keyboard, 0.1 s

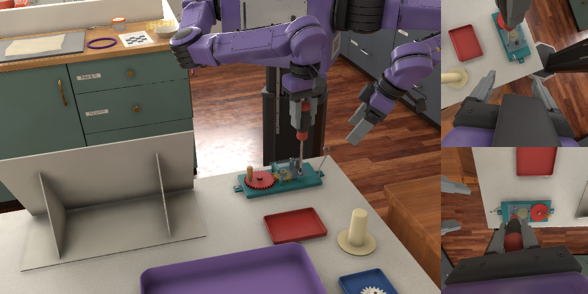R 171 532 968, 0 100 -1, -93 0 -37, 30. L 298 560 959, -47 87 15, 31 0 95, 80. Base. Camera 730, -3 52 85, 100 6 0

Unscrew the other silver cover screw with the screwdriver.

R> r4 x10
